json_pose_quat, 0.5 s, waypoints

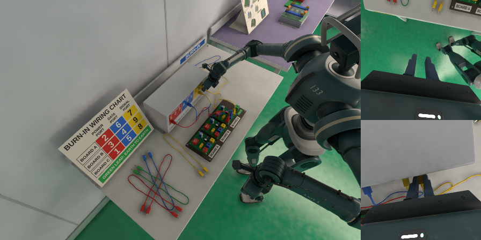R 483 -289 105, 27 -19 -94, -59 -81 0, 13. L 381 375 290, 7 -5 -100, -64 -77 -1, 22. Base. Camera 626 606 1055, 0 -57 -82, -100 -2 1
{"right": {"position": [0.483, -0.289, 0.105], "rotation": [0.051, 0.937, -0.304, 0.162], "gripper": 0.013}, "left": {"position": [0.381, 0.375, 0.290], "rotation": [0.011, 0.940, -0.337, 0.041], "gripper": 0.022}, "base": [0.000, 0.000, 0.000]}

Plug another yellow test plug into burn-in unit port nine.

{"right": {"position": [0.491, -0.295, 0.105], "rotation": [0.052, 0.936, -0.305, 0.170], "gripper": 0.000}, "left": {"position": [0.382, 0.375, 0.290], "rotation": [0.011, 0.940, -0.337, 0.040]}}
